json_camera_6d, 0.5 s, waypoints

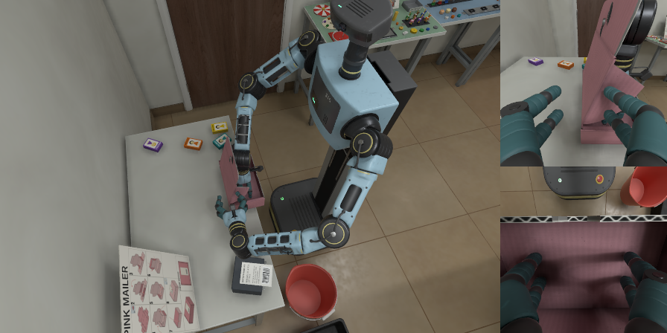R -32 85 1360, 1 53 85, 25 82 -52, 105, tips 19 -61 131, 19 60 131, -19 60 131, -19 -61 130. L -79 128 1170, -23 -63 74, 97 -22 12, 54, tips 18 33 130, 19 -37 131, -19 -37 131, -19 37 131. Base. Camera 2016, -1 -53 -85
{"right": {"position": [-0.032, 0.085, 1.360], "rotation": [0.969, -0.214, 0.122, 0.246, 0.820, -0.516], "gripper": 0.105, "thumb": [0.019, -0.061, 0.131], "index": [0.019, 0.060, 0.131], "middle": [-0.019, 0.060, 0.131], "ring": [-0.019, -0.061, 0.130]}, "left": {"position": [-0.079, 0.128, 1.170], "rotation": [-0.085, -0.748, -0.658, 0.968, -0.217, 0.122], "gripper": 0.054, "thumb": [0.018, 0.033, 0.130], "index": [0.019, -0.037, 0.131], "middle": [-0.019, -0.037, 0.131], "ring": [-0.019, 0.037, 0.131]}, "base": [0.000, 0.000, 0.000]}

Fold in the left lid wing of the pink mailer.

{"right": {"position": [-0.032, 0.089, 1.368], "rotation": [0.969, -0.212, 0.123, 0.246, 0.824, -0.511], "gripper": 0.090, "thumb": [0.019, -0.057, 0.132], "index": [0.019, 0.060, 0.131], "middle": [-0.019, 0.059, 0.131], "ring": [-0.019, -0.058, 0.132]}, "left": {"position": [-0.091, 0.096, 1.191], "rotation": [-0.081, -0.741, -0.667, 0.969, -0.215, 0.120], "gripper": 0.031, "thumb": [0.018, 0.031, 0.131], "index": [0.019, -0.014, 0.131], "middle": [-0.019, -0.014, 0.131], "ring": [-0.019, 0.015, 0.131]}, "base": [0.000, 0.000, -0.001]}
